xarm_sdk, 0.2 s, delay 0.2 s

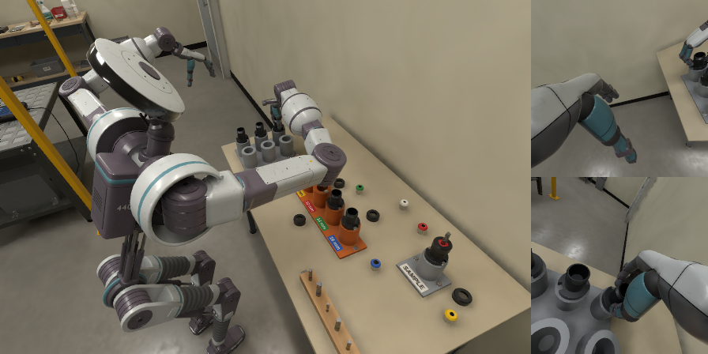R 779 214 127, 0 0 -100, 50 87 0, 40, tips 21 28 153, 33 88 154, 9 88 154. L 603 587 330, 0 0 -100, -100 0 0, 119, tips 22 14 152, 30 -130 154, 6 -130 154. Camera -47 -740 916, 44 59 -68, 74 -66 -10
right.set_servo_cartesian([779.2, 213.8, 126.9, -179.7, -0.2, 150.0])
right.set_gripper_position(287)
right.move_thumb(21.4, 27.7, 152.9)
right.move_index(33.3, 88.3, 154.4)
right.move_middle(8.6, 88.2, 154.1)
left.set_servo_cartesian([602.8, 587.1, 329.9, 180.0, 0.0, -90.0])
left.set_gripper_position(850)
left.move_thumb(21.6, 13.5, 151.9)
left.move_index(29.9, -129.7, 153.6)
left.move_middle(5.8, -130.2, 154.5)

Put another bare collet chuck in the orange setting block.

right.set_gripper_position(257)
right.move_thumb(21.4, 25.9, 152.9)
right.move_index(33.3, 81.8, 154.4)
right.move_middle(9.0, 81.7, 154.1)
left.set_servo_cartesian([602.8, 586.9, 330.0, 180.0, 0.0, -90.0])
